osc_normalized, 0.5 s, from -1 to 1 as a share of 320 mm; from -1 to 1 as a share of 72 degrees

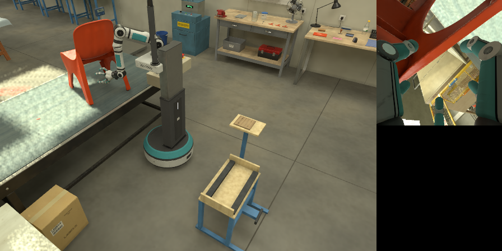R 519 365 611, 92 29 -25, -25 95 18, 116, tips 0 -65 147, 62 -20 146, 39 53 146, -39 54 147, -63 -20 146. Base. Camera -1492 1855 1840, 43 -66 -62, -84 -54 0

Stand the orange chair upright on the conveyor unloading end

done
